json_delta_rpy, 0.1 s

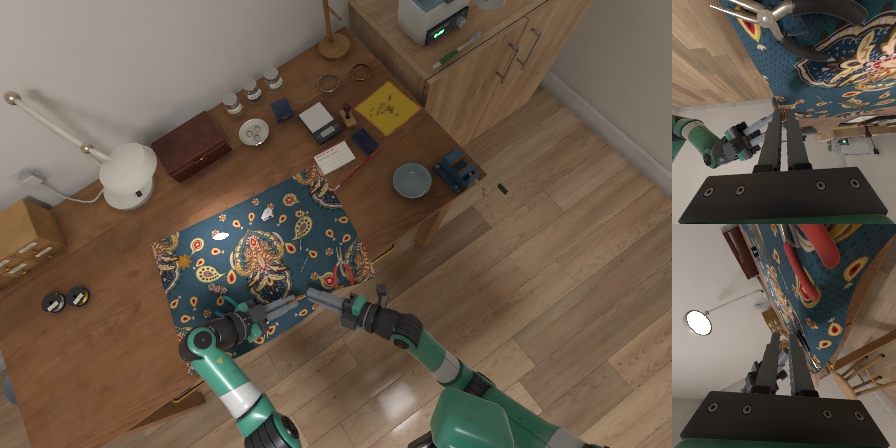R 524 81 799, 75 63 -21, -46 27 -85, 12. L 533 135 807, 6 -74 -67, 100 8 0, 6. Base. Camera 359 4 1697, 32 -7 -95, -47 -88 -10

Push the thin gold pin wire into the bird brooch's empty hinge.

{"right": {"position": {"x": -0.1, "y": -1.1, "z": 0.0}}, "left": {"grip": 0.04}}
